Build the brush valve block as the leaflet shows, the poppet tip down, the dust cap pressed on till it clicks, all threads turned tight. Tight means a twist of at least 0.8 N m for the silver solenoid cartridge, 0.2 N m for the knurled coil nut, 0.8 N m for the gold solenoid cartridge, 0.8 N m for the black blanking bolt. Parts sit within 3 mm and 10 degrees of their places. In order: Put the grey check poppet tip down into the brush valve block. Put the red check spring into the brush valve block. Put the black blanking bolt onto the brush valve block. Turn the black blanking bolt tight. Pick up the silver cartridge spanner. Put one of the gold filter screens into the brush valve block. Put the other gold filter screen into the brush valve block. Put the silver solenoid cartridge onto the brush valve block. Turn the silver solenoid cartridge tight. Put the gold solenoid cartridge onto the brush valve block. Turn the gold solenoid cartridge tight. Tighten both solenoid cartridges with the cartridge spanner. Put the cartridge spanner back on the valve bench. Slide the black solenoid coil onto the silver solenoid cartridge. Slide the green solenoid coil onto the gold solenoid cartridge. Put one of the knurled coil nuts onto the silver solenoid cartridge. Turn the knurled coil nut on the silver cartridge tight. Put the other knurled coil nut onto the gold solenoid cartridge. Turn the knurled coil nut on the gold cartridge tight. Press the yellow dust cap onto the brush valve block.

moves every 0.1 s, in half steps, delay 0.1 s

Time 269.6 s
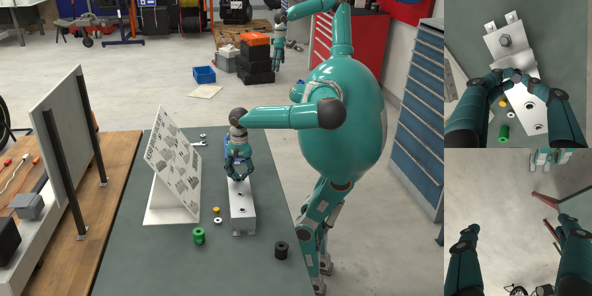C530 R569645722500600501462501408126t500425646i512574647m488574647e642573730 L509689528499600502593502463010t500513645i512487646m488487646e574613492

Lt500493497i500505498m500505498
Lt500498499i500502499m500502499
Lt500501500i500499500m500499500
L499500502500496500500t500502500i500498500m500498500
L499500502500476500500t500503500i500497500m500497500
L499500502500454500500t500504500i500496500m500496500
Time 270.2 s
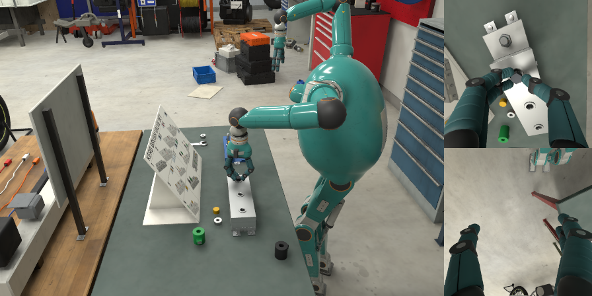C530 R569645722500600501462501408126t500425646i512574647m488574647e642573730 L509689528499600502594502467013t500515645i512485646m488485646e574613492

L499500502500426500500i500496500e503504499
L499500502500402500500t500503500i500498500
L499500502502390501500
L499500502502388501500e498498499
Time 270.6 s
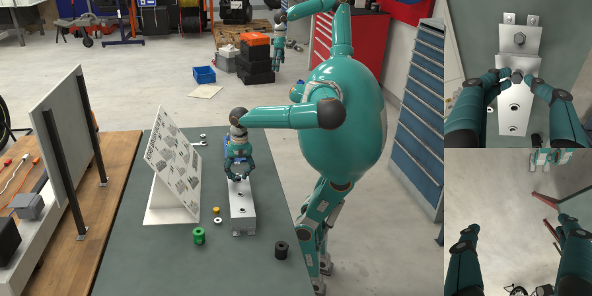C530 R569645722500600501462501408126t500425646i512574647m488574647e642574730 L509689529498600501596502527021t500519645i512481646m488482646e574612492

L499500502500388500500
L497500501500388500500
L497504501501388498500e491502501
L497500501500388500500
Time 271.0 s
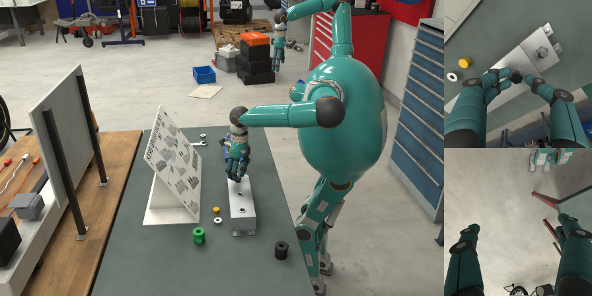C530 R569645722500600501462501408126t500425646i512574647m488574647e642573729 L509689529497600499553502585022t500520645i512481646m488481646e573611492

L498498499500390500500
L498500499500390500500
L498500499502388501500e491500503
L496500499502388501500
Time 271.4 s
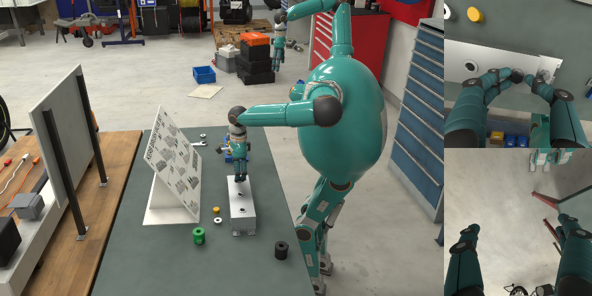C530 R569645722500600501462501408126t500425646i512574647m488574647e642573729 L508689529499600497473502596022t500520645i512481646m488481646e571611493

L497500497500388500500
L499502497500388500500e493500502
L501500498500388500500
L501500498500390500500
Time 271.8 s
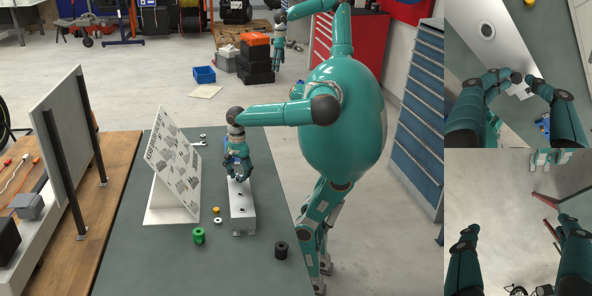C530 R569645722500600501462501408126t500425646i512574647m488574647e642573730 L508689528501600497410502544022t500520645i512481646m488481646e569611493

L501500498501390498500e498502499
L499500497501388498500
L501500498500388500500
L503500499500388500500
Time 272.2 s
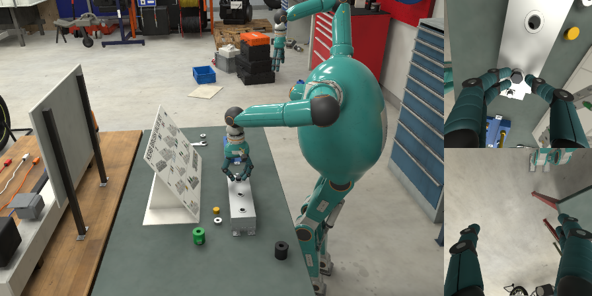C530 R569645722500600501462501408126t500425646i512574647m488574647e642573729 L508689528503600499412502453022t500520645i512481646m488481646e569610493

L503500499500388500500e509502497
L503500499500388500500
L503500499502390501500
L503500499500396500500e509500499
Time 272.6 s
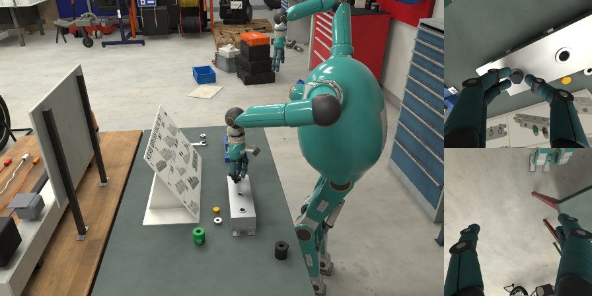C530 R569645722500600501462501408126t500425646i512574647m488574647e642573730 L508689528502600501466501406022t500520645i512481646m488481646e570610493

L502500501500436500500
L500500500500478500500
hold
L500500500500500500500
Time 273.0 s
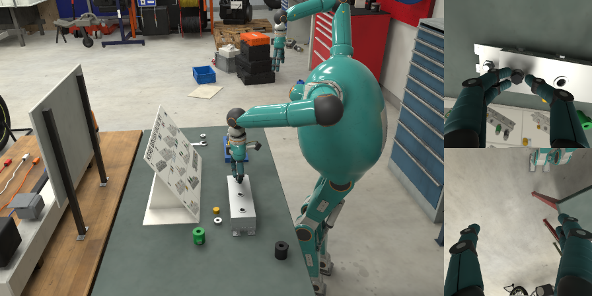C530 R569645722500600501462501408126t500425646i512574647m488574647e642573730 L509689528501600502515502401022t500520645i512481646m488481646e572610493

hold
Lt500496500i500503500m500503500
Lt500495500i500504500m500504500
Lt500495500
L500502500500498500500t500496500i500504500m500504500
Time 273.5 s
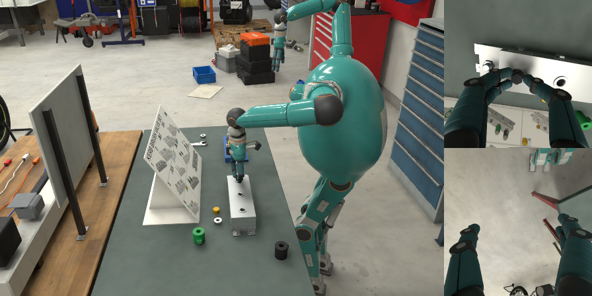C530 R569645722500600501462501408126t500425646i512574647m488574647e642573730 L509689528501600502515502401015t500516646i512484646m488484646e572610493

Lt500499499i500499500m500501500
Lt500496498i500502499m500503499
L500500500500504500500t500494497i500503498m500505498
L500500500500522500500t500493498i500504499
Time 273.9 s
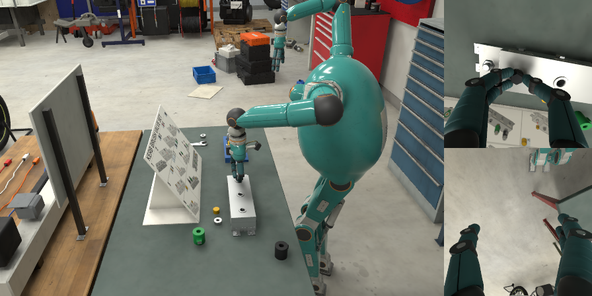C530 R569645722500600501462501408126t500425646i512574647m488574647e642573730 L509689528501600502516502401013t500515645i512485646m488484646e572610493

L498500499500546500500t500493498m500505498
L498500499500576500500
L497500501500600500500t500493497i500504499m500506498e494504500
L499500502500610500500i500505499m500507498
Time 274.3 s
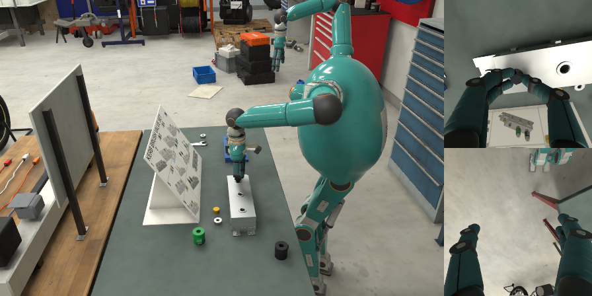C530 R569645722500600501462501408126t500425646i512574647m488574647e642573730 L508689527502600501463502407011t500514645i512486646m488485646e570610493

L499500502500612500500t500491497m500508498
L499500504497612501500t500490496i500505498m500508497e494502500
L499500504497612501500
L501500503500612500500
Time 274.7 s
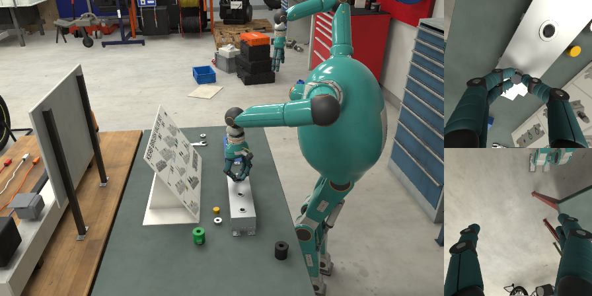C530 R569645722500600501462501408126t500425646i512574647m488574647e642573730 L508689528502600498410501456010t500514645i512487646m488485646e570611493

L501500503500612500500e500504500
L501500503500610500500
L503500503500610500500
L503500503500612500500e505504497
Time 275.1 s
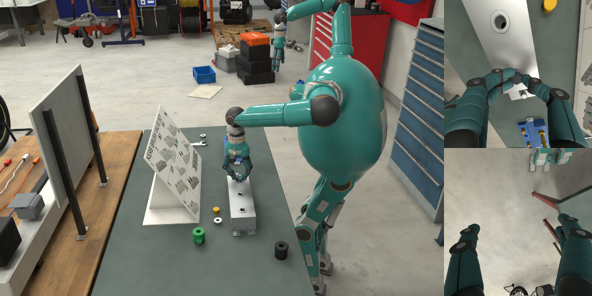C530 R569645722500600501462501408126t500425646i512574647m488574647e642573730 L508690528501600497407502537010t500514645i512487645m488486646e569611493

L504500501500612500500
L504500501500612500500
L504500499498612499500e509504497
L504500499499612502500
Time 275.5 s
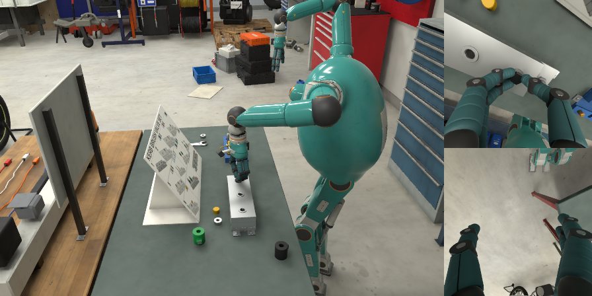C530 R569645722500600501462501408126t500425646i512574647m488574647e642573729 L508690529499600497466502594010t500514645i512487645m488486646e570611493

L504500499500610500500
L505500497500610500500e509504499
L503500497500612500500
L503500497500612500500
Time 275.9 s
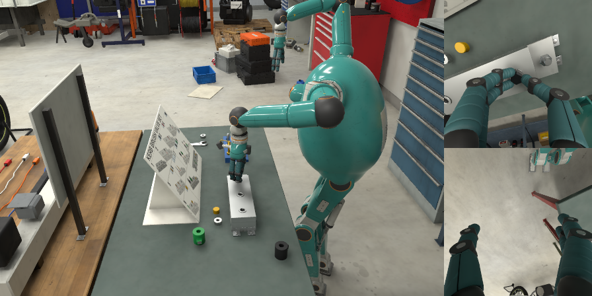C530 R569645722500600501462501408126t500425646i512574647m488574647e642573730 L509690529497600500556502583010t500513645i512487646m488486646e573612492

L503500497498612499500e505506497
L501500496497612501500
L501500496500612500500
L499500496500612500500e503504499
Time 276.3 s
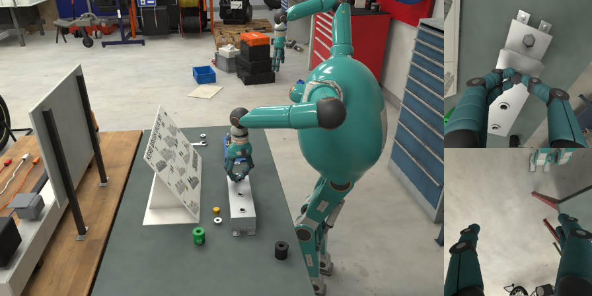C530 R569645722500600501462501408126t500425646i512574647m488574647e642573730 L509690528498600501599502514010t500513645i512487646m488485646e574612492

L499500496500604500500
L499500497500566500500
L498500499500524500500
hold
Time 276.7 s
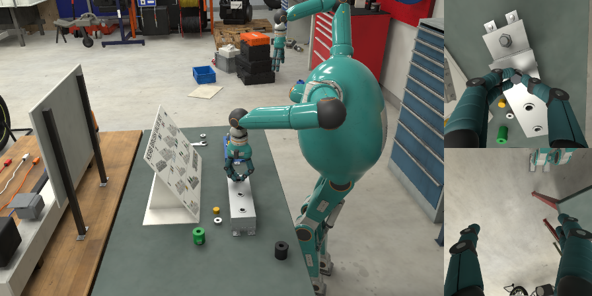C530 R569645722500600501462501408126t500425646i512574647m488574647e642573730 L509690528499600502593502464010t500513645i512487646m488485646e574613492

Lt500495498i500503499m500505498
Lt500496499m500504499
Lt500498500i500501500m500501500
Lt500500499i500499500m500499500
Lt500501500i500498500m500498500
L500502500500496500500t500503500i500496500m500497500
L500500500500478500500m500497500
L500500500500454500500
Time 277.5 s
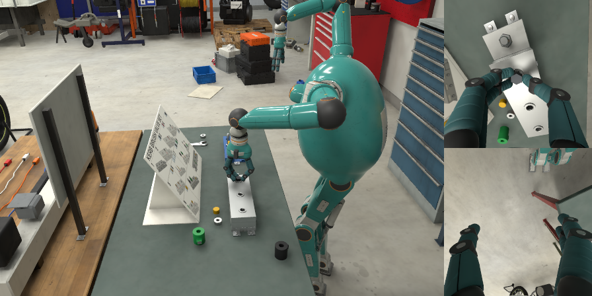C530 R569645722500600501462501408126t500425646i512574647m488574647e642573730 L509690528499600502594502467016t500516645i512484646m488483646e573613492

L502500501500424500500m500500499e503504499
L501500503500402500500t500501500m500501500
L499500502500390500500t500502500
L499500502500388500500t500502500m500500501e496500501
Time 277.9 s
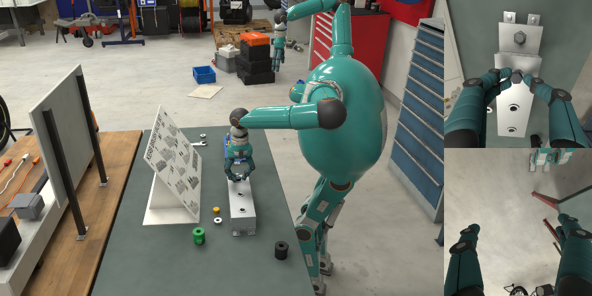C530 R569645722500600501462501408126t500425646i512574647m488574647e642573730 L509690528497600501596502527018t500518645i512482646m488482646e573612492

L499500502502388501500t500502500i500499501m500499501
L499500502502390501500m500499500
L499500502501388498500e491498501
L497498503500388500500i500499500
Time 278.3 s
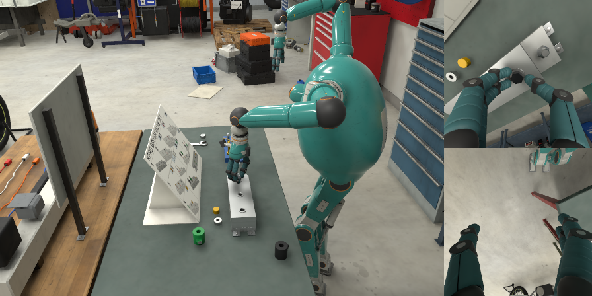C530 R569645722500600501462501408126t500425646i512574647m488574647e642573729 L509690528497600499553502585021t500520646i512482647m488481647e573612492

L496500501500388500500
L498502499500388500500e491496503
L498500499500388500500
L498498499500388500500e494502500
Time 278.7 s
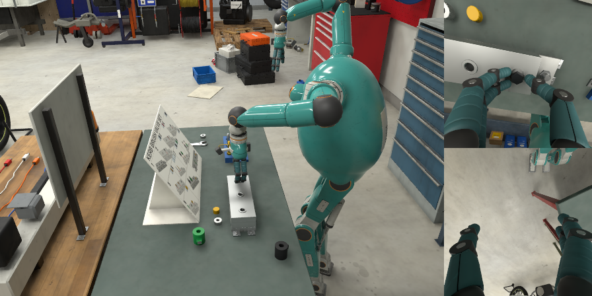C530 R569645722500600501462501408126t500425646i512574647m488574647e642573729 L508690529499600497472502596022t500520646i512481647m488481646e571611493

L498498499502388501500
L499500497502390501500
L499502497500388500500
L498500499500388500500e496502501
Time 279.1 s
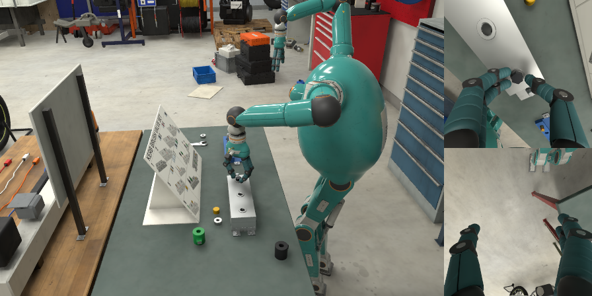C530 R569645722500600501462501408126t500425646i512574647m488574647e642573729 L508690528501600497410502544022t500520646i512481647m488481646e570611493

L501500498501390498500
L501498496500390500500
L501500498500388500500e502498501
L501500498502388501500
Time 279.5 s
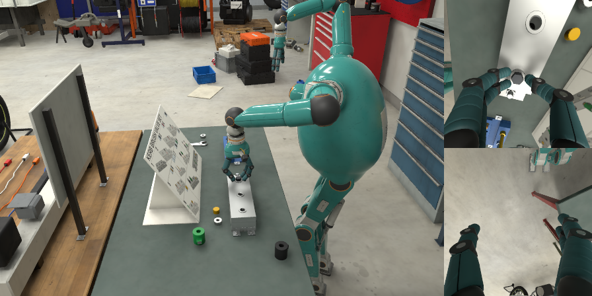C530 R569645722500600501462501408126t500425646i512574647m488574647e642573729 L508689528502600498407502462022t500520646i512481647m488481646e569610493

L501500498502388501500e507504498
L503498499500388500500
L503500499501390498500
L503500499501398498500e506500500
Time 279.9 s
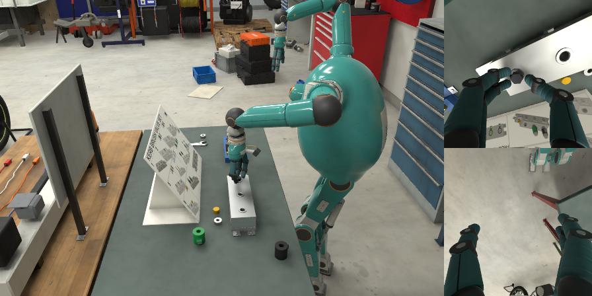C530 R569645722500600501462501408126t500425646i512574647m488574647e642573729 L508689528502600501467501406022t500520646i512481647m488481646e571610493

L500500500500434500500
hold
hold
hold
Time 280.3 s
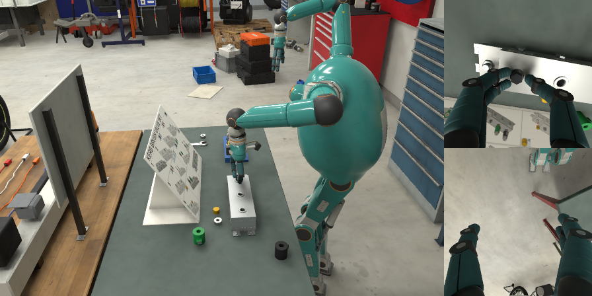C530 R569645722500600501462501408126t500425646i512574647m488574647e642574730 L508689528501600502516502401022t500520646i512481647m488481646e571610493

L500500500500498500500t500496500i500504500m500504500
L500500500500496500500t500495500i500505500
L500500500500496500500t500495500i500505500m500504500
L501500498500496500500t500498500i500502500m500502500
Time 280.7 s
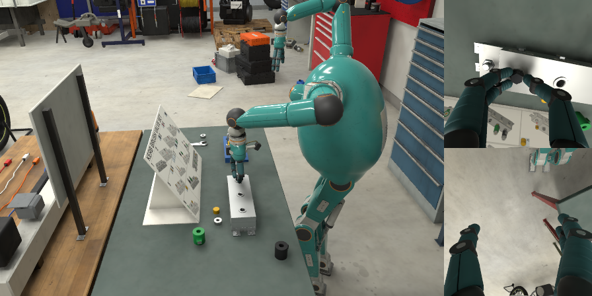C530 R569645722500600501462501408126t500425646i512574647m488574647e642574730 L508689528501600502518502402014t500516646i512485647m488484647e572610493

Lt500497499i500502499m500502499
L500500500500504500500t500494497i500504498m500505498
L500500500500522500500t500494497i500505498
L500500500500546500500t500493497i500506498m500507498
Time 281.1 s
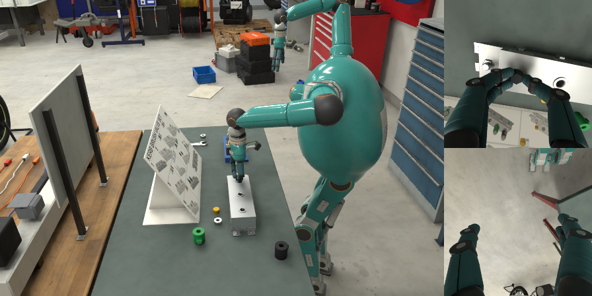C530 R569645722500600501462501408126t500425646i512574647m488574647e642574730 L508690527501600502512502401012t500514645i512486646m488484646e572610493

L500500500500576500500
L497500501500600500500e494504498
L499500502500612500500i500504499
L499500502498612499500t500492497i500505499m500507498
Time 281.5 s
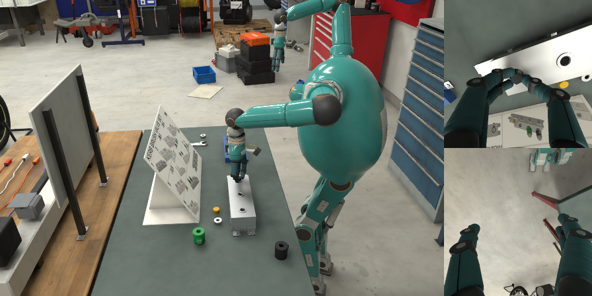C530 R569645722500600501462501408126t500425646i512574647m488574647e642573729 L508690528502600501447502415011t500514645i512487646m488485646e570610493

L499500502497614501500t500491496i500505498m500508497e496504501
L499500502500612500500
L501500503500612500500i500505498
L501500503500612500500
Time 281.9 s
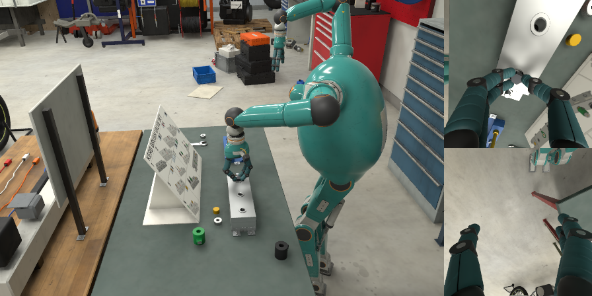C530 R569645722500600501462501408126t500425646i512574647m488574647e642573730 L508690528502600498401502484010t500514645i512488646m488486646e569610494

L501500503500612500500e503506497
L501500503499614502500
L504500501499612502500
L504500501500612500500
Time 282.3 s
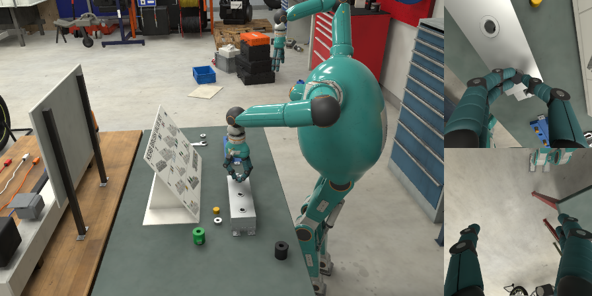C530 R569645722500600501462501408126t500425646i512574647m488574647e642573730 L508690528500600497416502555010t500514645i512488646m488486646e570611493

L504500501498612499500e507506498
L504500499500612500500
L504500499500612500500
L504500499500612500500e509504497
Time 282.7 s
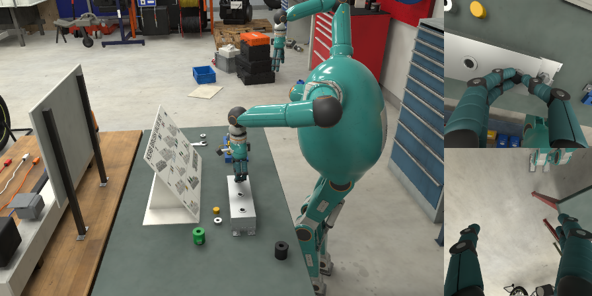C530 R569645722500600501462501408126t500425646i512574647m488574647e642574730 L508690529498600498485502599010t500514645i512488646m488486646e571611493

L504500499500612500500
L503500497500612500500
L503500497500614500500e507506498
L503500497500614500500
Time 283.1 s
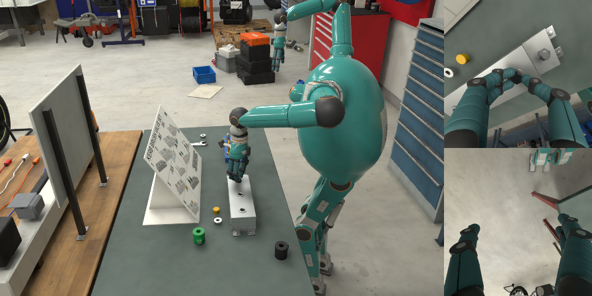C530 R569645722500600501462501408126t500425646i512574647m488574647e642573730 L509690529497600500572502569010t500514644i512487646m488486646e573612492

L503500497499612502500
L501500496499612502500e505504497
L501500496498610499500
L499500496498604499500
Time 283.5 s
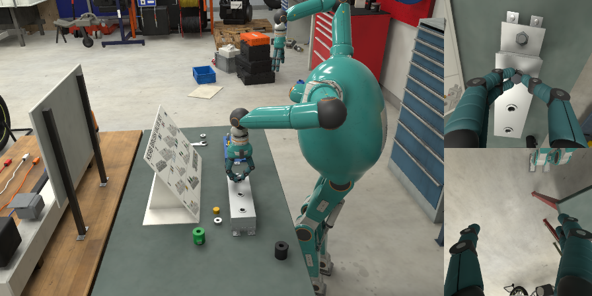C530 R569645722500600501462501408126t500425646i512574647m488574647e642573729 L509690528498600502600502503010t500514644i512487646m488486646e574613492

L501500498500566500500e500506500
hold
L501498498500504500500
hold
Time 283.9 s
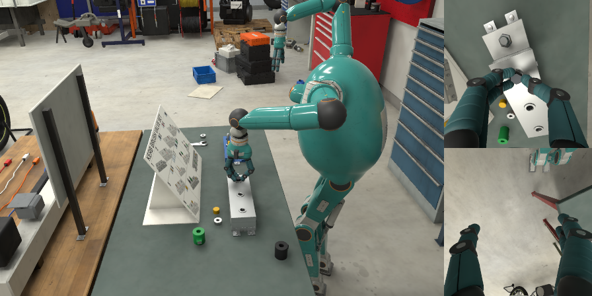C530 R569645722500600501462501408126t500425646i512574647m488574647e642573730 L509690528499600502593502464010t500513644i512487646m488486646e574613492

hold
Lt500494498i500504498m500506498
Lt500498499i500502499m500502499
L500500500500498500500t500501500i500499500m500499500
L500500500500494500500t500502500i500498500m500498500
L500500500500476500500t500503500i500497500m500497500
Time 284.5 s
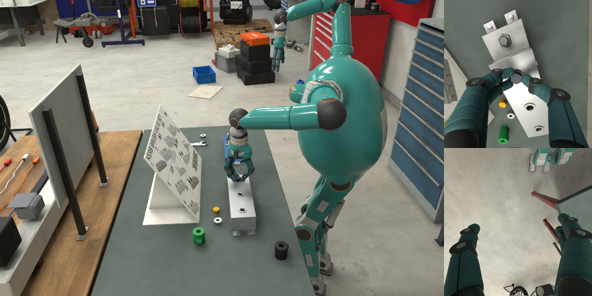C530 R569645722500600501462501408126t500425646i512574647m488574647e642573730 L509690528499600502594502465012t500515645i512486646m488485646e574613492

L500500500500454500500
L500500500500422500500i500498500
L499500502500396500500e500500500
L499500502501386498500
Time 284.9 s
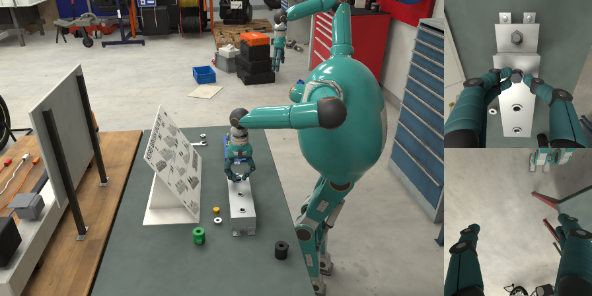C530 R569645722500600501462501408126t500425646i512574647m488574647e642573730 L509690528498600501598502519018t500517645i512483646m488482646e574613492

L499498502500382500500t500501500i500499500
L499500502500382500500e498500499
L499500502502382501500t500502500
L497500501502382501500
